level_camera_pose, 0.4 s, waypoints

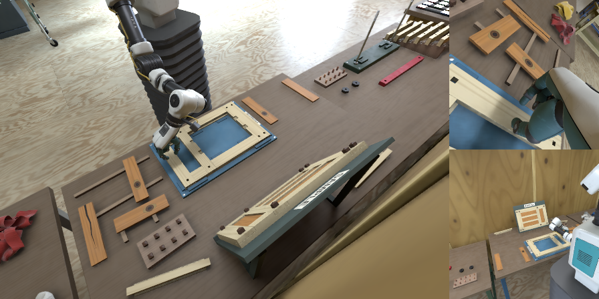R -247 667 505, -2 100 1, -80 -1 -60, 13, tips 15 26 124, 16 64 124, 6 44 74, -10 40 66, -22 39 60. Base. Camera 1560, -5 79 61, 100 6 0
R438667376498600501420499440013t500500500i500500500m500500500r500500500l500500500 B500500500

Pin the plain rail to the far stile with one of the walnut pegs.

R438667376498600501420499440004t500509499i500492499l501500498 B484452542
